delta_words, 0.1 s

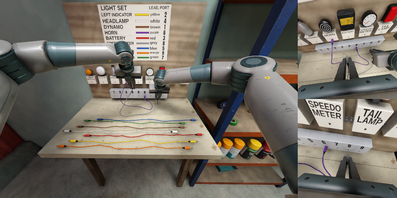R 67 387 664, 1 82 57, 100 0 -1, 10. L -104 259 590, 0 82 58, 100 0 -1, 11. Base. Camera 448, 0 51 86, 100 0 0

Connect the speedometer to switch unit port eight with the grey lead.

R left 1 away 13 close 10 L right 0 close 10
